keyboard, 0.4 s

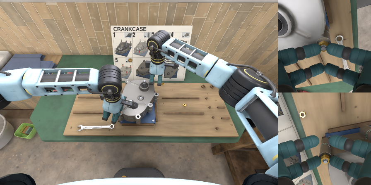R 90 503 423, 8 100 -1, -20 1 -98, 12, tips 19 -15 109, 19 14 109, -19 15 109, -19 -13 108. L -101 501 243, -8 100 2, -29 0 -96, 6, tips 19 10 107, 19 -13 106, -19 -8 109, -19 7 109. Base. Head 0 55. Camera 606, 0 82 57, 100 0 0

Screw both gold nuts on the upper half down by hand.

R> z9 ring 0 -1 0 L> r1 z11 thumb 0 5 1 index 0 -1 2 middle 0 -7 1 ring 0 7 1
